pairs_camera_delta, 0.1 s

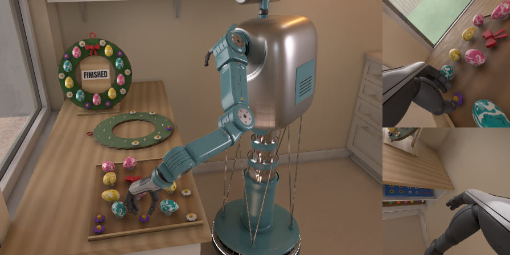R 130 -342 1850, 1 90 44, -77 -28 58, 96, tips 15 -12 123, 21 106 124, 4 106 125. L -146 250 1010, -5 89 45, 99 10 -8, 27, tips 15 -26 124, 23 -68 125, 6 -68 125. Base. Camera 719, -1 -90 -44

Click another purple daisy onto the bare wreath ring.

L: position x=+0 y=+13 z=+7 rotation rx=+0.1 ry=-0.7 rz=+1.3 grip=-8 thumb thumb_x=+0 thumb_y=-3 thumb_z=+0 index index_x=+0 index_y=+5 index_z=+0 middle middle_x=+0 middle_y=+5 middle_z=+0
